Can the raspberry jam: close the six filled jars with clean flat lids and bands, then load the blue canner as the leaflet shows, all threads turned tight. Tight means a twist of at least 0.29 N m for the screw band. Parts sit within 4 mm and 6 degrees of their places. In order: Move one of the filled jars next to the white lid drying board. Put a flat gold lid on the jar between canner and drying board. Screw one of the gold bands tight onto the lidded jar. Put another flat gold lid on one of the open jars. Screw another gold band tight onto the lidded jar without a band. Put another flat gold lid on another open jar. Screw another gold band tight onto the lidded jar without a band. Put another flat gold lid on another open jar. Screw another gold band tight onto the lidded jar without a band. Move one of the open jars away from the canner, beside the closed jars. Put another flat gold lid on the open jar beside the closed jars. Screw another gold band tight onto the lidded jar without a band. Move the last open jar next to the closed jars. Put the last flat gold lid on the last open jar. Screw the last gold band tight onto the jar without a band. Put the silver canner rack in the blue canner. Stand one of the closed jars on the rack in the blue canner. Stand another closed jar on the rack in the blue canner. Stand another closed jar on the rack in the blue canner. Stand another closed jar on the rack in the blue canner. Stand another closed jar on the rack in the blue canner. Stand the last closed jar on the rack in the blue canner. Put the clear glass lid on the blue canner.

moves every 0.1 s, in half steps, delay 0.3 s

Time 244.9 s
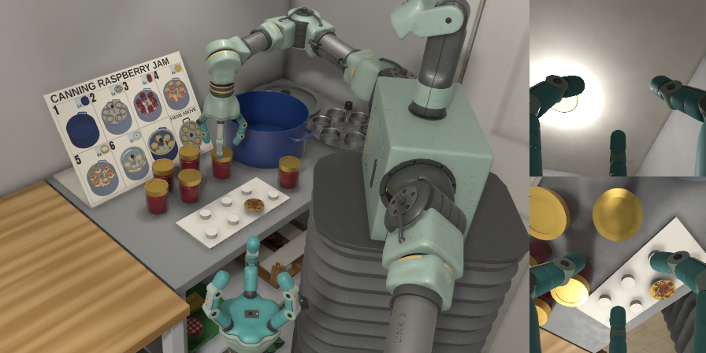C536 R482695558500600500586500448071t500457647i538521646m462522647e533633606 L500632382500400500499500600072t500543647i538478647m461478647e541660335

B523543428
B521539434
B518535442
B515529451
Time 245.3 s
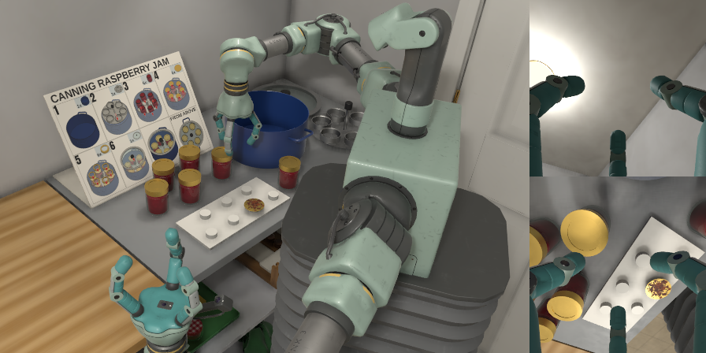C536 R490695561500600500572500430071t500457647i538521646m462522647e551633597 L468632386500400500521500598072t500543647i538478647m461478647e498660330

B511522462
B507515475
B503507488
hold
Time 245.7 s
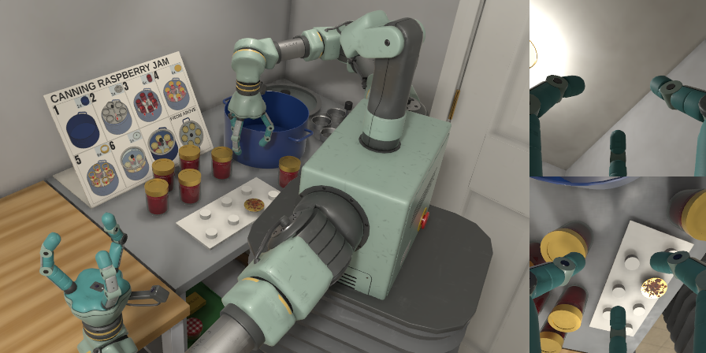C536 R498695562500600500557500418071t500457647i538521646m462522647e566633585 L443632394500400499540500592072t500543647i538478647m461478647e460660335

hold
hold
hold
hold
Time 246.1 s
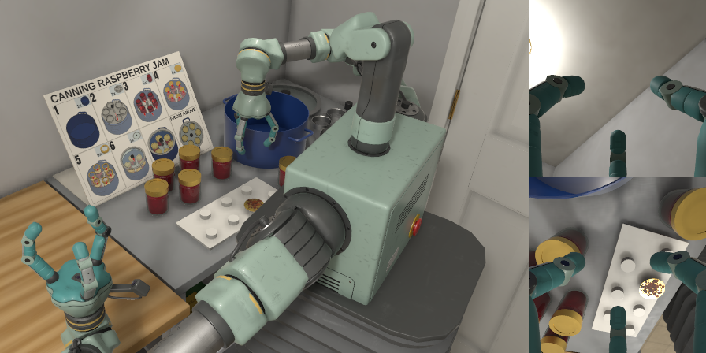C536 R500695563500600500554500416071t500457647i538521646m462522647e568633583 L439632397500400500543500590072t500543647i538478647m461478647e456660336

hold
hold
hold
hold
